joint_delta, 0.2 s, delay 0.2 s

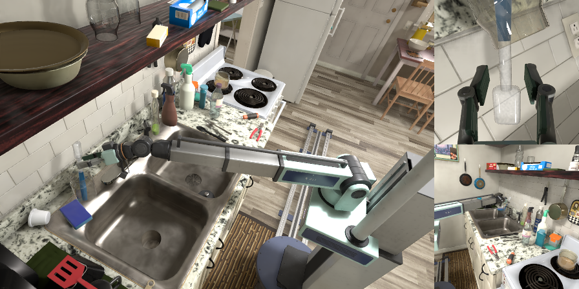R joints -23 92 186 186 28 -24 -7, 990 453 1083, 78 54 -32, -43 83 37, 45. Torso joints 632. Camera 356 897 1864, 22 -70 -68, -90 -41 14

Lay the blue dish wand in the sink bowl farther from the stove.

R498496509509500506500500
